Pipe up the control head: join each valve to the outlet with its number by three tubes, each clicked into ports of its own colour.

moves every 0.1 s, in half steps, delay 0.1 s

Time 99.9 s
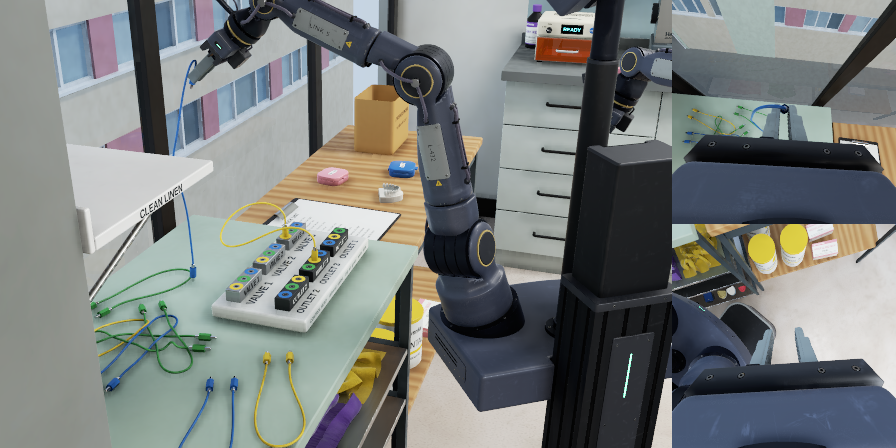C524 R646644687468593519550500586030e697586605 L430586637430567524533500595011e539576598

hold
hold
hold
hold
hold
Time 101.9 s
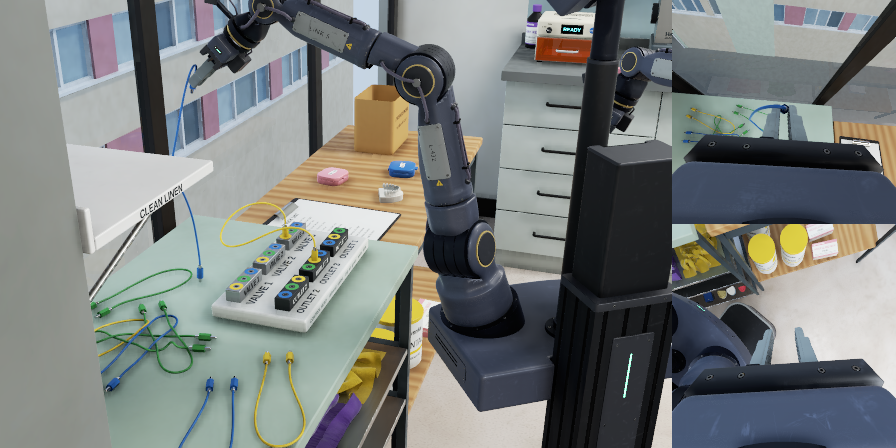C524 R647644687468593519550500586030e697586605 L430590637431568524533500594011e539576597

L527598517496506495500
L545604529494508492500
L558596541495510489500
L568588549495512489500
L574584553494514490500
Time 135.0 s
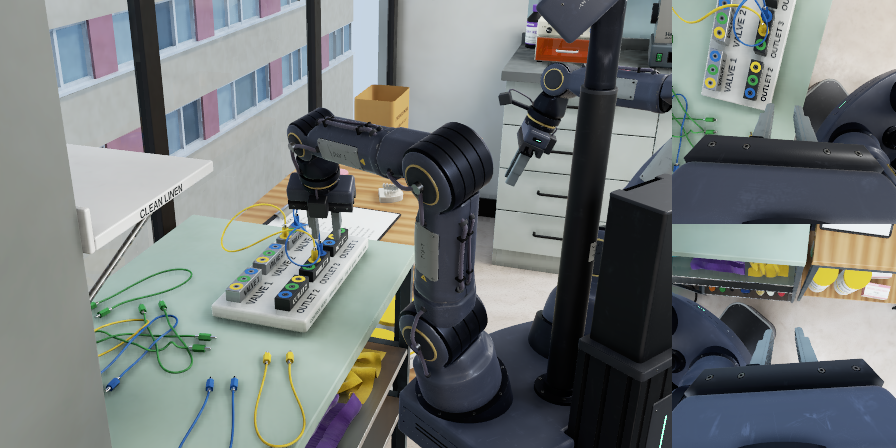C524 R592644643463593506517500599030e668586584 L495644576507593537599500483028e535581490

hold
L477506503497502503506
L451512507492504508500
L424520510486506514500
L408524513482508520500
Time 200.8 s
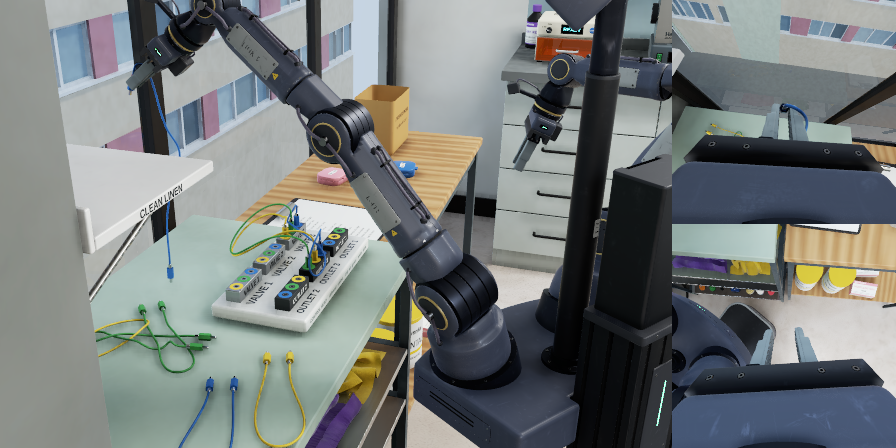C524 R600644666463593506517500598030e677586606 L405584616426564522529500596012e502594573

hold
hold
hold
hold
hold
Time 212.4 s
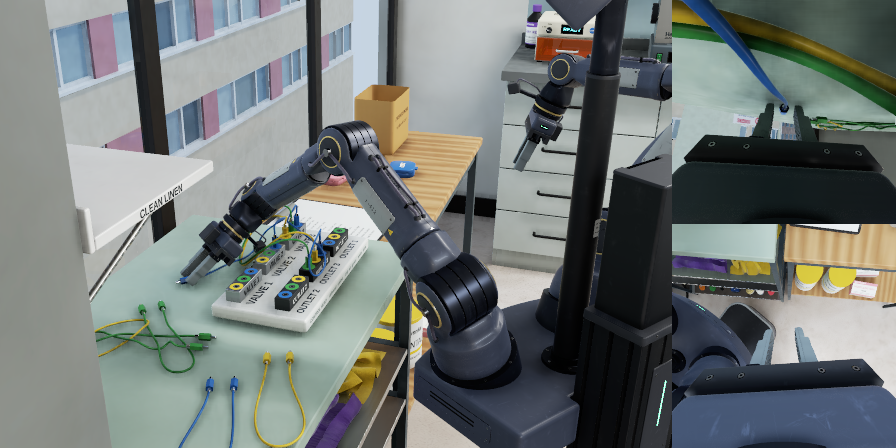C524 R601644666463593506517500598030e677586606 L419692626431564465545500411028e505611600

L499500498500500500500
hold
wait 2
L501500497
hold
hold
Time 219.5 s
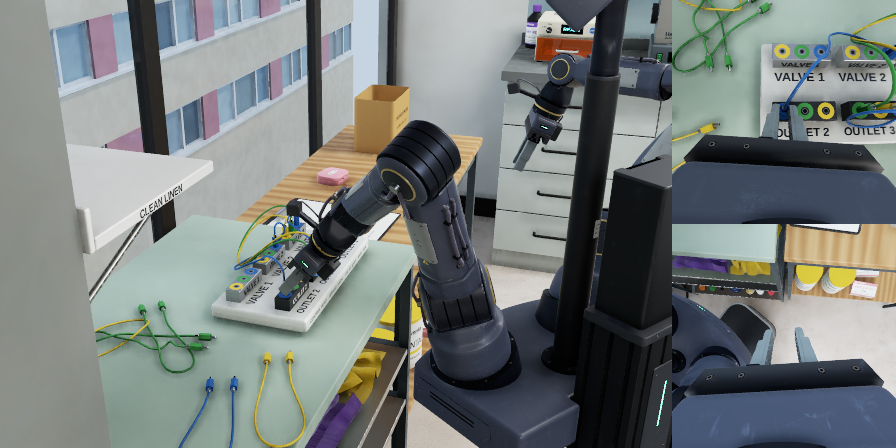C524 R600644666463593506517500598030e677586606 L475677586444579526542500591015e528586509

hold
hold
L502496499
L518486490e495522463
L534472484
L542462472496502502500
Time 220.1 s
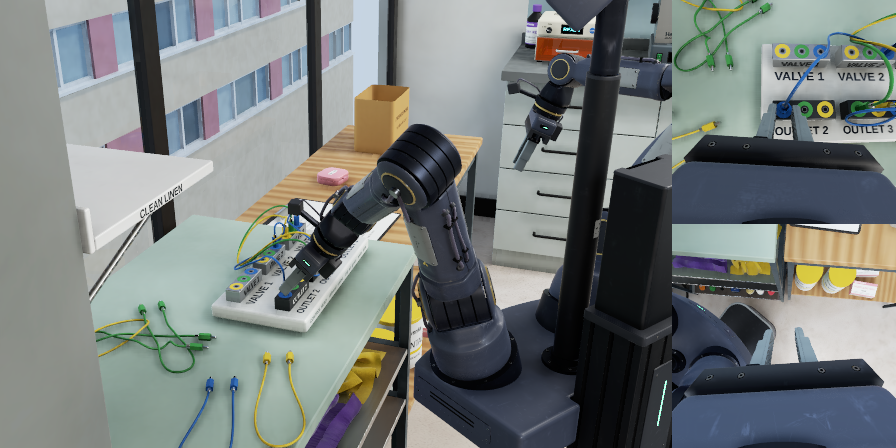C524 R600644666463593506517500598030e677586606 L477675585444579526542500591021e528588505

L536458461490504502500
L499464457483510505500
L460472456475514508500
L427486461469516509500e499494507
L408496467463520509507e490474532
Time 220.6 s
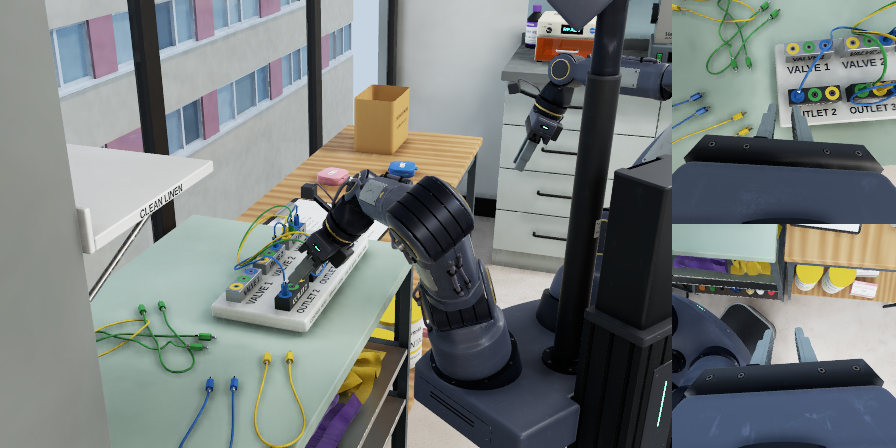C524 R601644666463593506517500598030e677586606 L479666575443579521548512587021e530599490

L403502471456524508500e486460554
L407502474454524508500e485454567
L409502475453526507500
L411504474452526505500
L414504475451526503500
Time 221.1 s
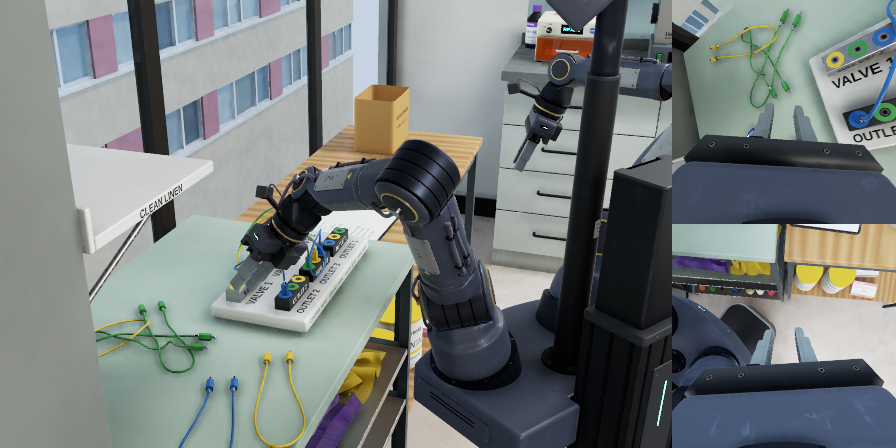C524 R600644666463593507517500598030e677586606 L454666567440580501563546562028e527589504

L419502477452526500500
L419500477452526499500
L414498475449526497500
L413500478448526494500
L414506475449526491500
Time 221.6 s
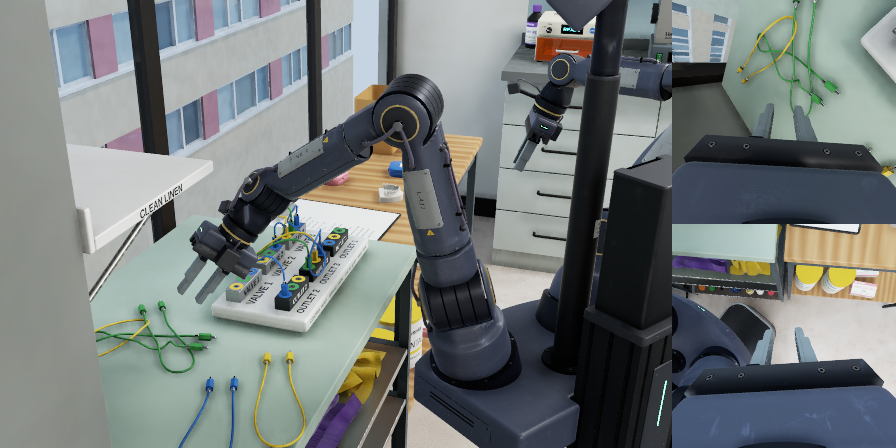C524 R601644666463593507517500598030e677586606 L431667560439576480574565519028e526577547

L416506475450526489500
L414504475451524486500
L412506476450522484500
L411508474451522481500
L410510472453522481500
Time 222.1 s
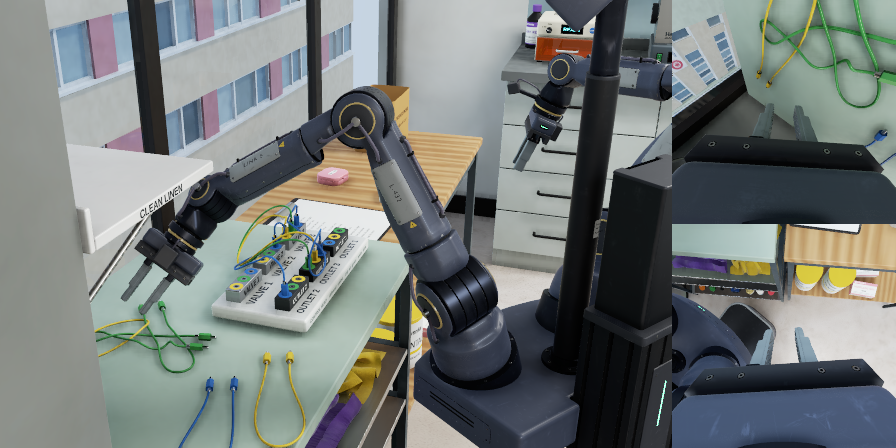C524 R600644666463593506517500598030e677586606 L408668554441569458581552473028e509588568

L408512471455520480500
L407518474457518479500
L407526474459516480500
L410536472464514480500
L418540476470512484500
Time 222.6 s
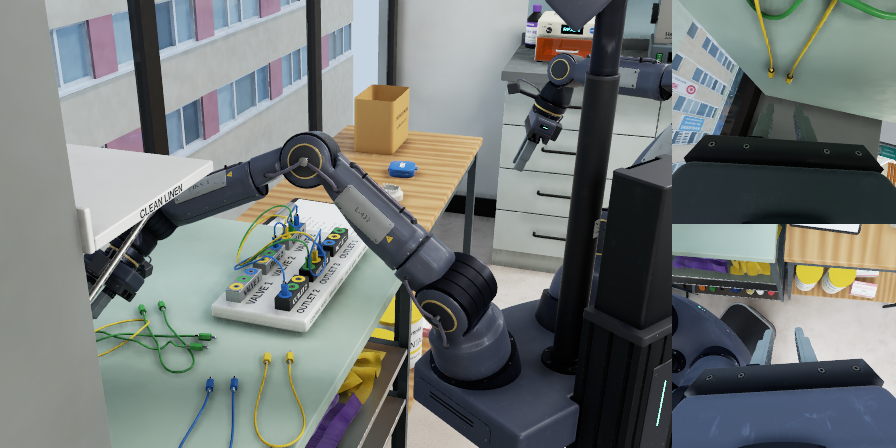C524 R600644666463593506517500598030e677586606 L382673547445560441580518443028e487610574

L438534481480508489500
L458526487490504496500
L478512494496502500500
L491504499
hold
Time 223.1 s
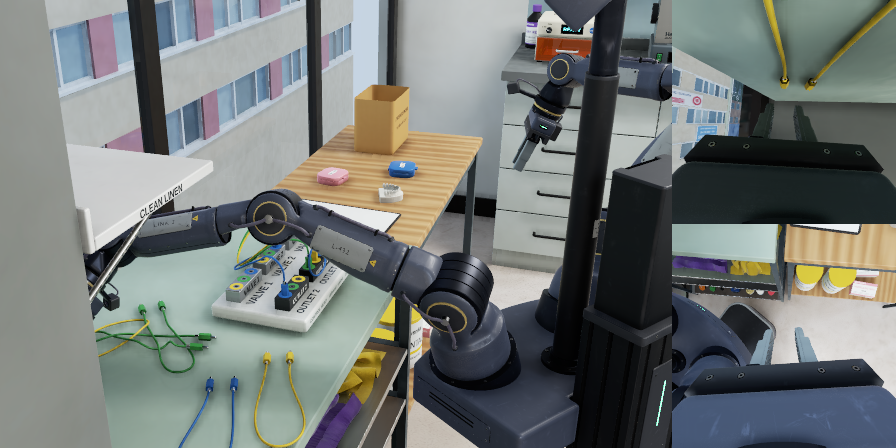C524 R600644666463593506517500598030e677586606 L367682542448555435578500437028e474633571

hold
hold
hold
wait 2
L504496498
hold
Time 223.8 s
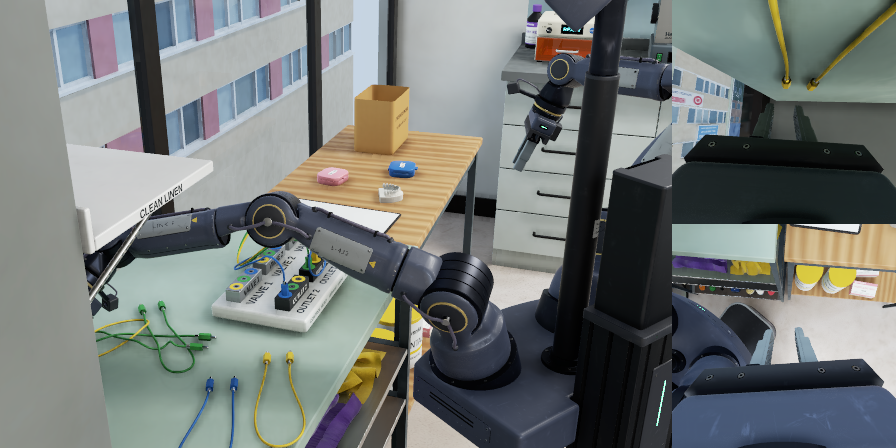C524 R600644666463593506517500598030e677586606 L366682542447555435578500437028e473633570

hold
hold
L502520499500498500500
L501540497500496500500
L501548497500496500500
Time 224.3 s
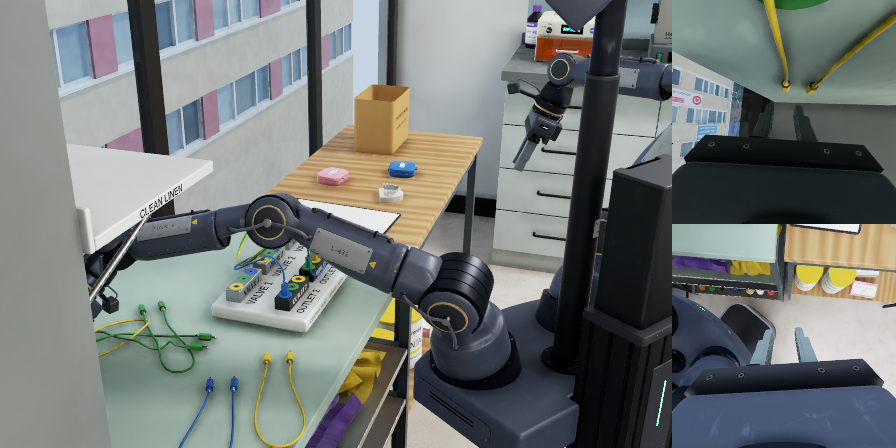C524 R600644666463593506517500598030e677586606 L367685542448555434578500438028e473634571

L501538497
L503522497
L502504499
hold
L502498499500500500472
L502498499
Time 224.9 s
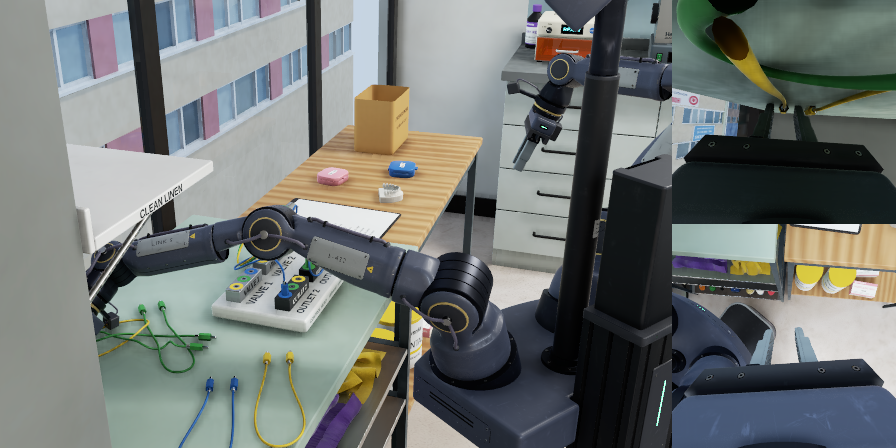C524 R600644666463593506517500598030e677586606 L366692541449554434579500439028e472640571

hold
hold
hold
hold
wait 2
L502474499503498501500
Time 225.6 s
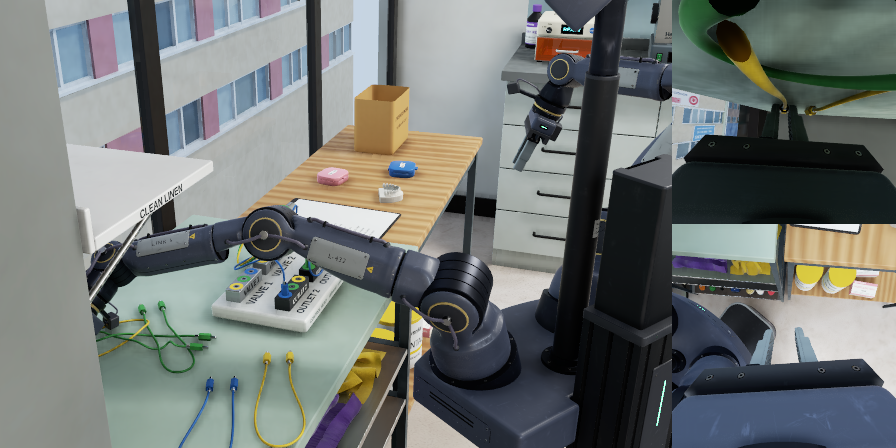C524 R600644666463593506517500598030e677586606 L366692542449554434579500439012e472640571

L502448499506498504500
L504426500514496512500
L508414503524492520500
L513406510535488527500
L520402516543484530500
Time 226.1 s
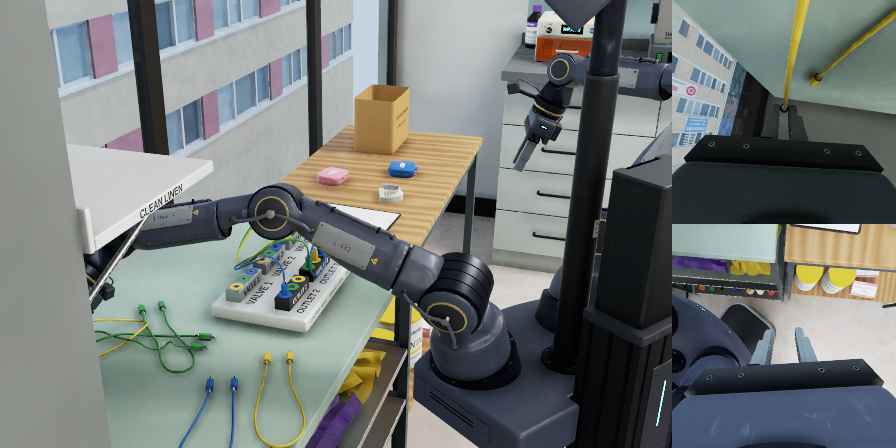C524 R600644666463593506517500598030e677586606 L367675542445557439581517444012e475629570

L526410522545482531500
L530420524545482531500
L531426528548482532500
L535432531551482533500
L536436535553480534500
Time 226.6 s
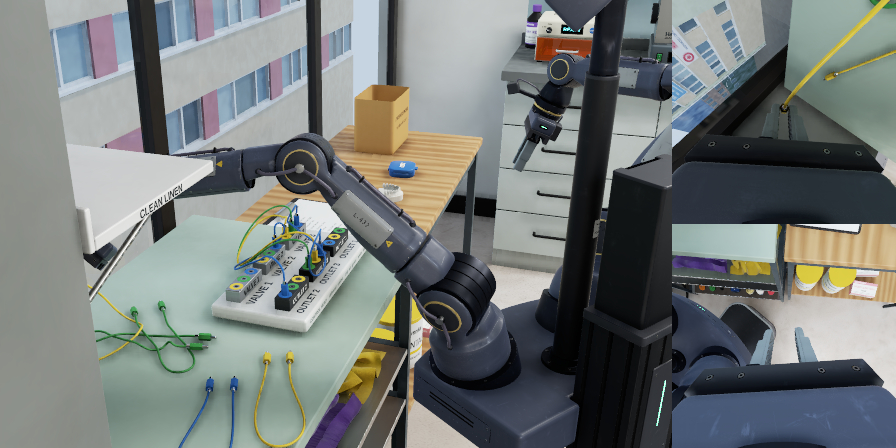C524 R600644666463593506517500598030e677586606 L374653549436563456576560475012e487606566

L539440536553480534500
L538444538555480533500
L538444538557480533500
L537444537555482529500
L537442537556484524500
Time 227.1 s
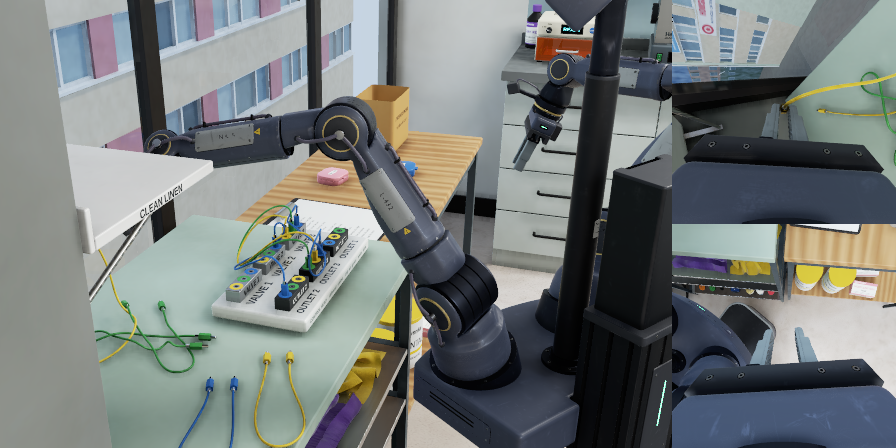C524 R600644666463593506517500598030e677586606 L384637560422558475552581526012e504590562

L536442535556484520500
L536438535556484515500
L538432534558486508500
L538430534559486501500
L537426532559486497500
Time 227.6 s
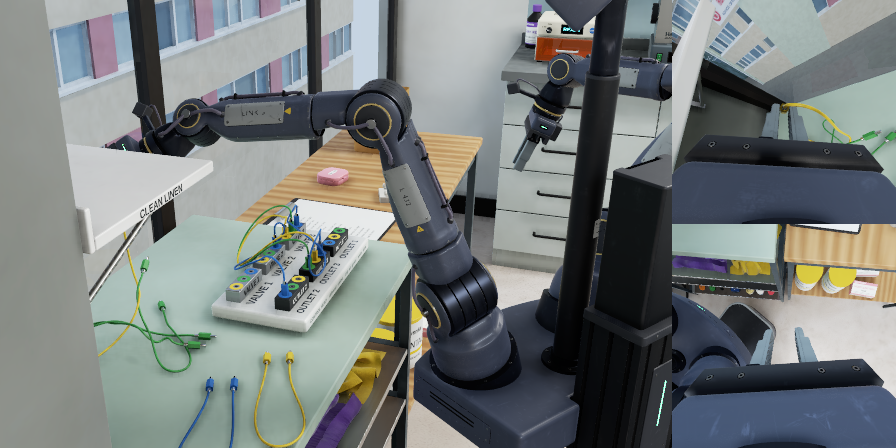C524 R600644666463593506517500598030e677586606 L394621570417555493534561572012e517581554

L538420534557488491500
L540416533555490486500
L540412533553490482500
L538418530544492482500
L535428527530496483500
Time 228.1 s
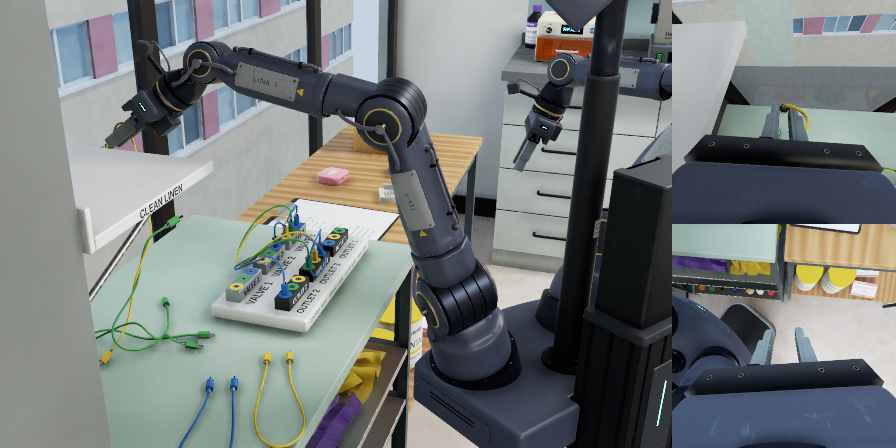C524 R600644666463593506517500598030e677586606 L404598579423562515528512595012e521579545

L528440525515498489500
L524452520506500493500
L514474512
L505488502
hold
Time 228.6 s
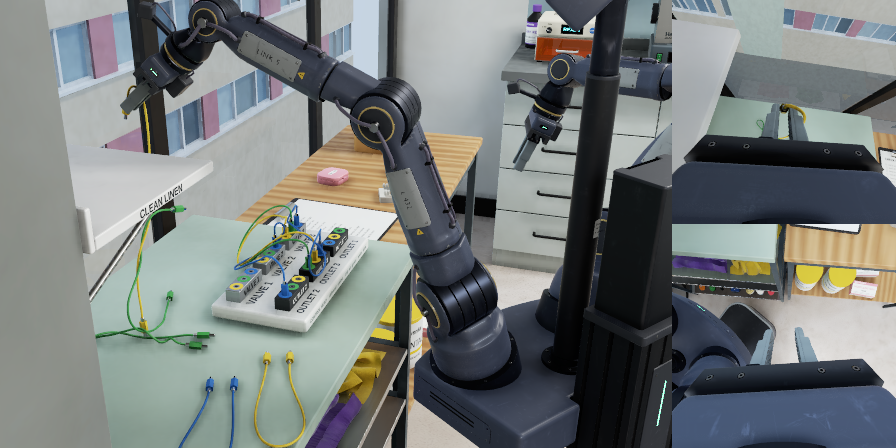C524 R600644666463593506517500598030e677586606 L410586584428566521528500596012e519580548

hold
hold
hold
hold
L501500497
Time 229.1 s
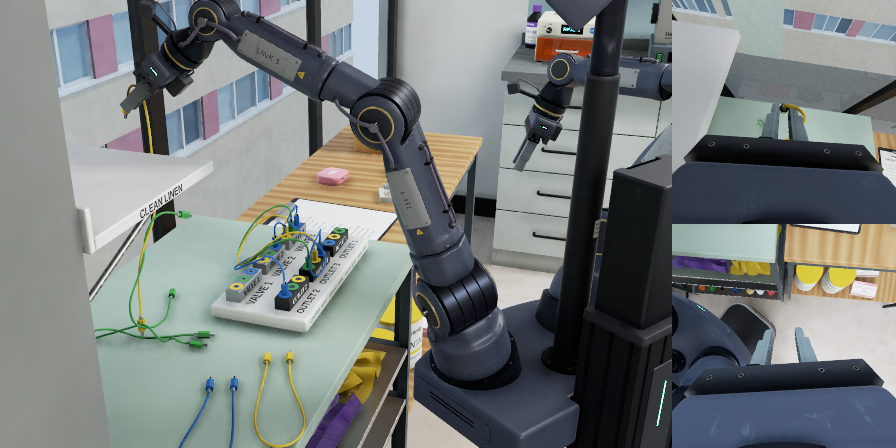C524 R600644666463593506517500598030e677586606 L410586584428566521528500596012e519580549

hold
hold
L503498497
hold
hold
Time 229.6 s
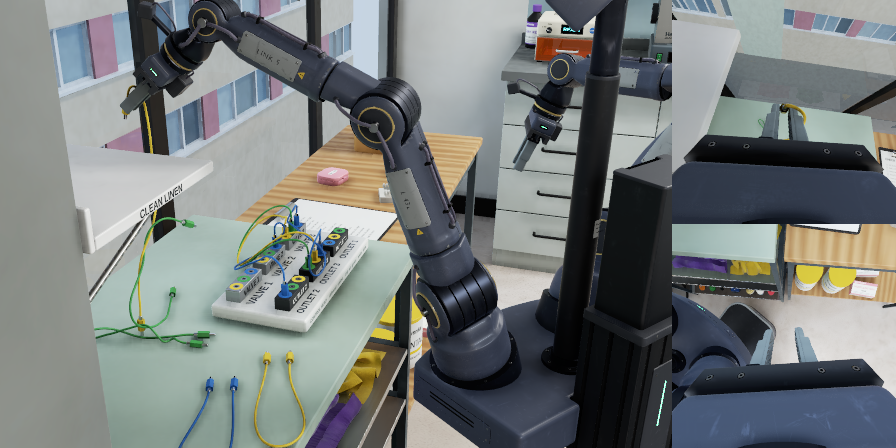C524 R600644666463593506517500598030e677586606 L410587584428566521528500596012e519580548

hold
hold
hold
hold
hold
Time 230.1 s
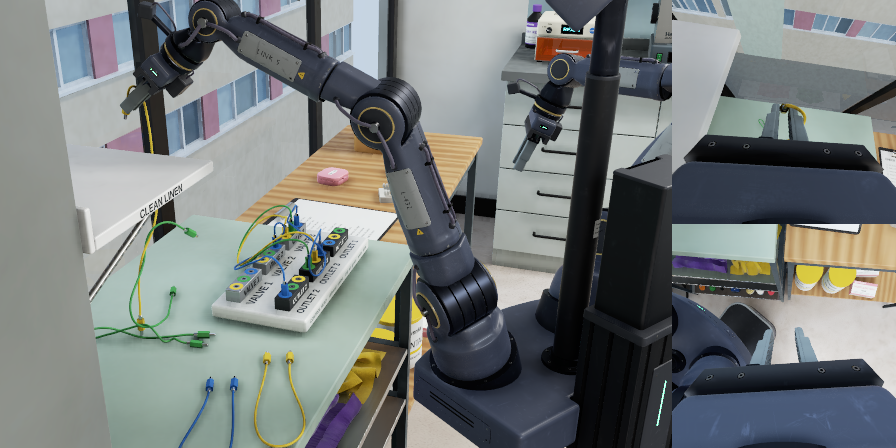C524 R600644666463593506517500598030e677586606 L410587584428566521528500596012e519580548

hold
hold
hold
hold
hold
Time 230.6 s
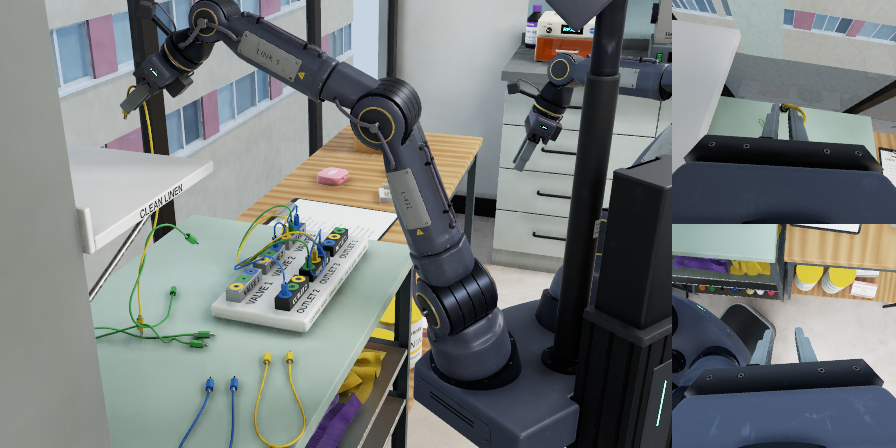C524 R600644666463593506517500598030e677586606 L410587584428566521528500596012e519580548

hold
hold
hold
hold
hold
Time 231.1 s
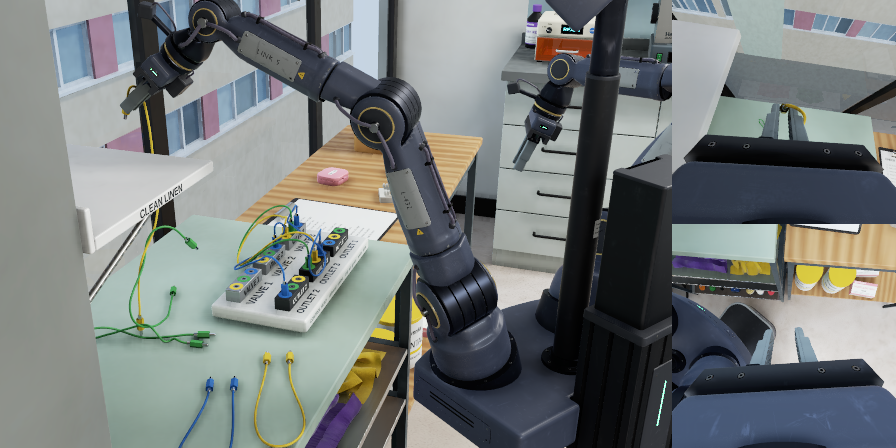C524 R600644666463593506517500598030e677586606 L410587584428566521528500596012e519580548

hold
hold
hold
hold
hold
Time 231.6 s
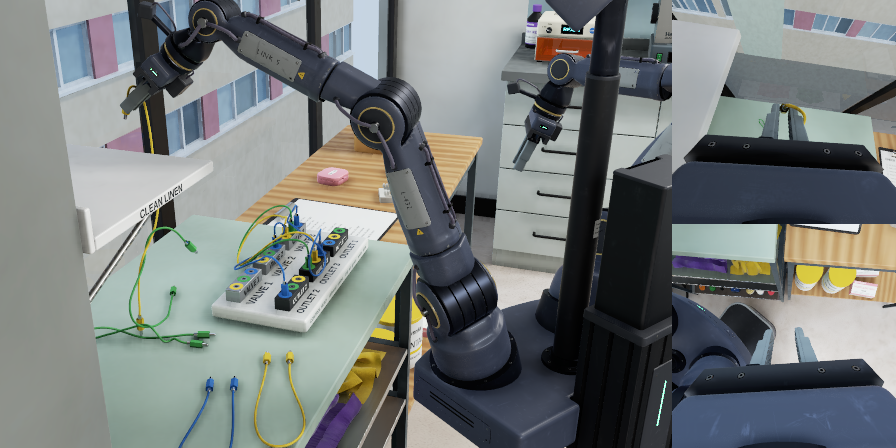C524 R600644666463593506517500598030e677586606 L410587584428566521528500596012e519580548

hold
hold
hold
hold
hold
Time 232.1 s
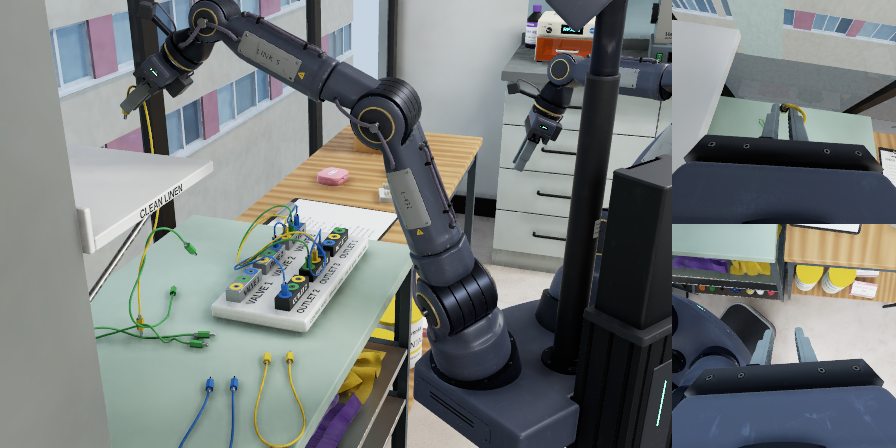C524 R600644666463593506517500598030e677586606 L410587584428566521528500596012e519580548

hold
hold
hold
hold
hold
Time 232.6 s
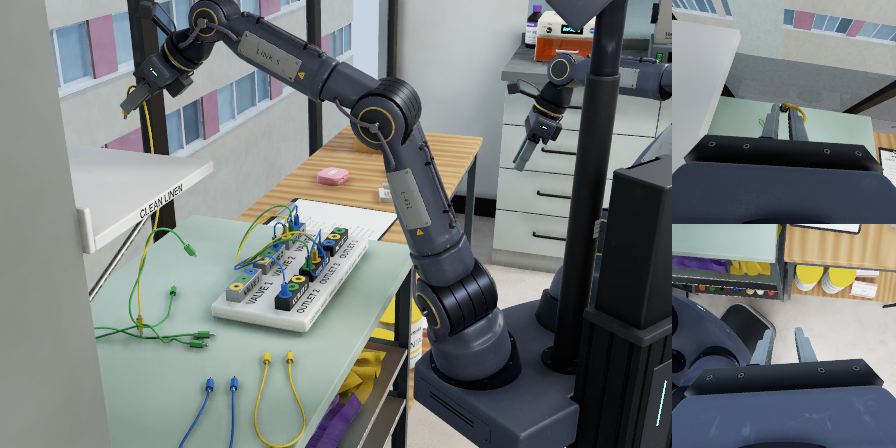C524 R600644666463593506517500598030e677586606 L410587584428566521528500596012e519580548

hold
hold
hold
hold
hold
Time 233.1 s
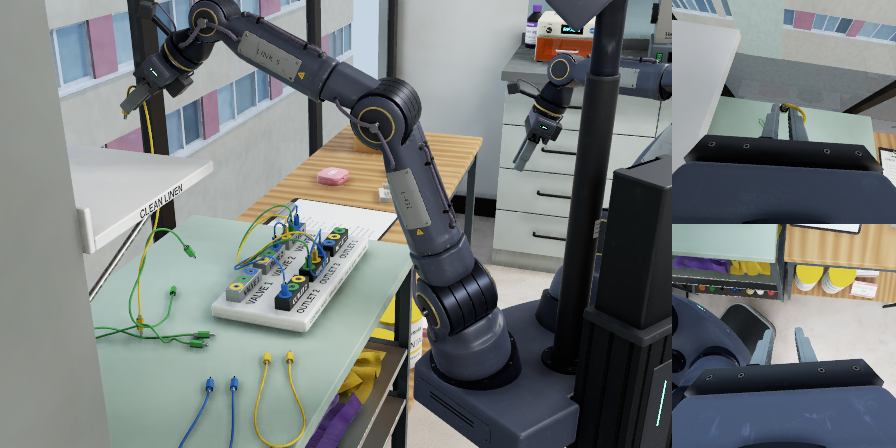C524 R600644666463593506517500598030e677586606 L410587584428566521528500596012e519580548

L504502509
L505510522
L498522527
L487534525
L475540519e491504521
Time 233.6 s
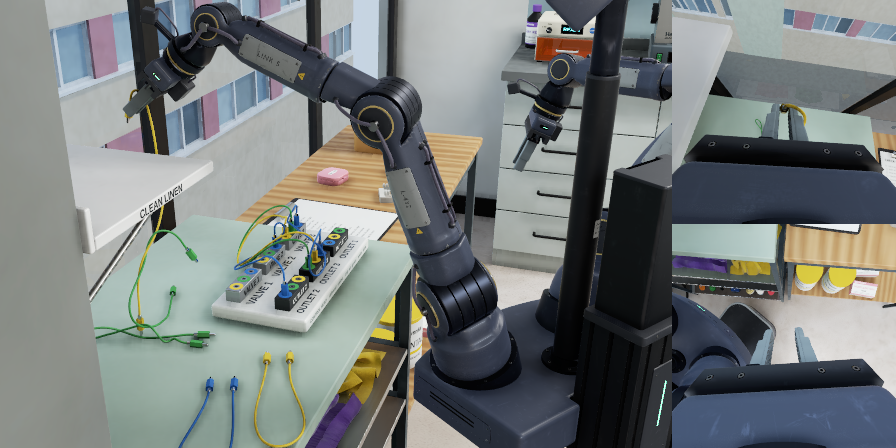C524 R600644666463593506517500598030e677586606 L409590589428566521528500596012e519580549

L469544513501502502500e488506522
L467544509
L466546508
L467544509503502501500
L465546510
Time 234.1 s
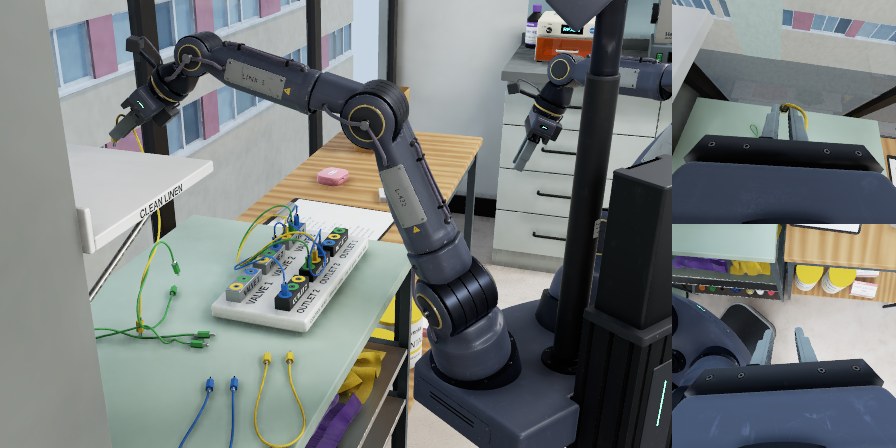C524 R600644666463593506517500598030e677586606 L400603592428566522529500596012e515582555

L467544509
L467544509
L466542508499502503500
L467544509
L467544509
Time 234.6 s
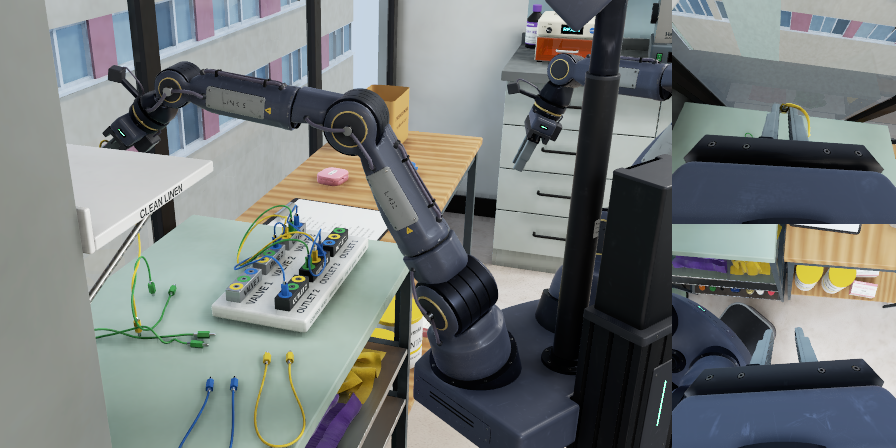C524 R600644666463593506517500598030e677586606 L390616595428565523530500595012e508586560

L467542509
L465544510503502501500
L467544509
L469542509
L473536509
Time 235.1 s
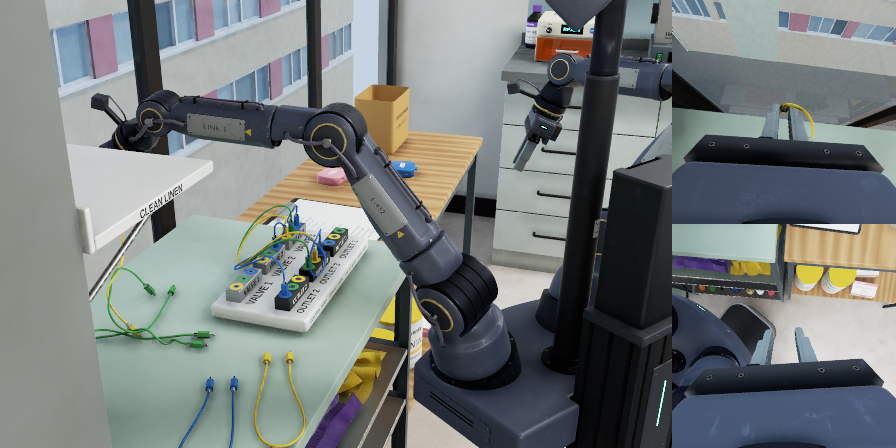C524 R600644666463593506517500598030e677586606 L381628598427565524531499595012e500593564

L479528507
L486520504
L494508500
hold
hold
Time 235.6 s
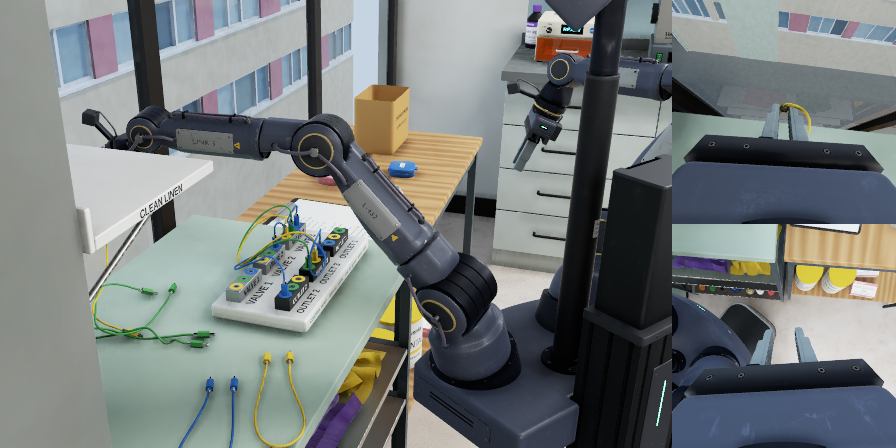C524 R600644666463593506517500598030e677586606 L376634600427564524531499595012e495598566

hold
L502498499
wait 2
L503496501
hold
L502498499
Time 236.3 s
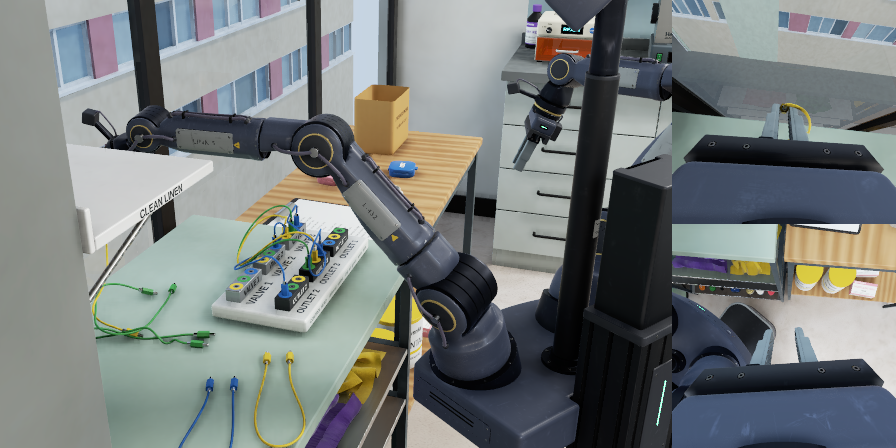C524 R600644666463593506517500598030e677586606 L376634600427564524531499595012e494598566

hold
L504496498
L511484495
L518472492
L526458489499502503500
L531450487
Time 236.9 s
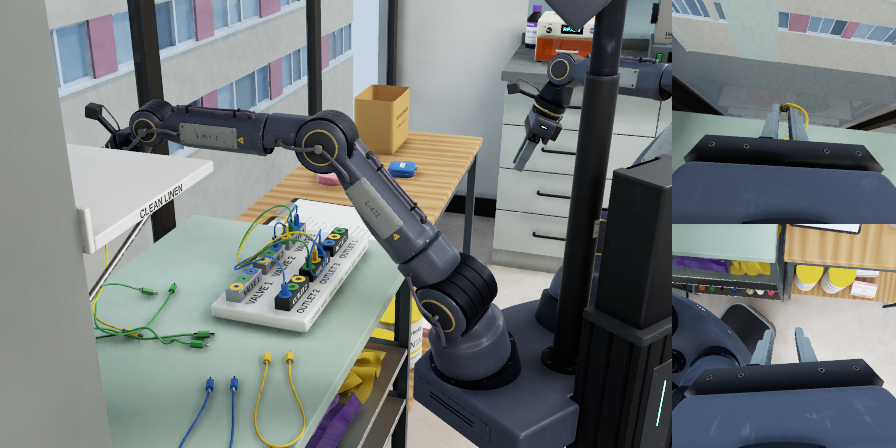C524 R600644666463593506517500598030e677586606 L378631599427564524531499595012e496596566

L536440483
L539436484
L541434483500502500500
L541434483501502502500
L541434483501502502500
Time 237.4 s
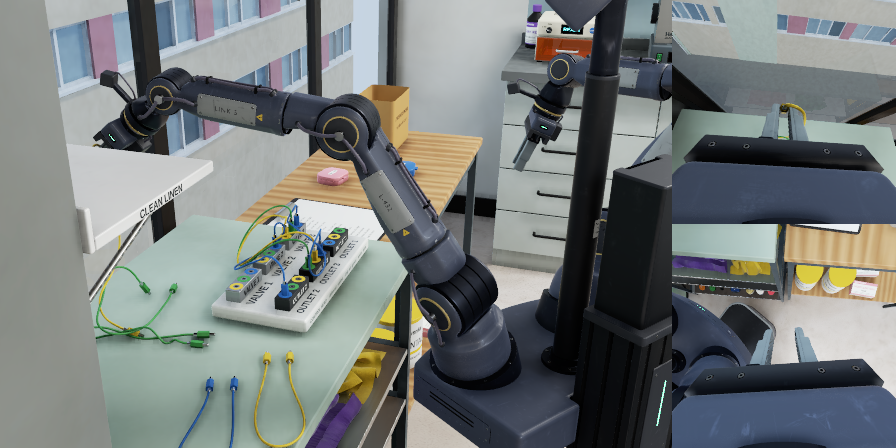C524 R600644666463593506517500598030e677586606 L388614595427564525532500595012e505589560

L541436483
L543436484501502502500
L545440483
L549444482
L550446485501502502500
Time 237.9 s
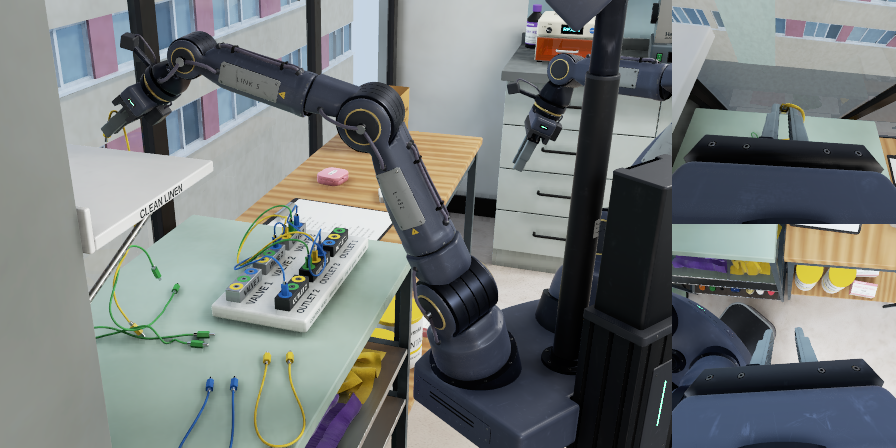C524 R600644666463593506517500598030e677586606 L400597591426562526534500594012e514583553

L547454487
L540462488
L531472491
L524480494
L514488496
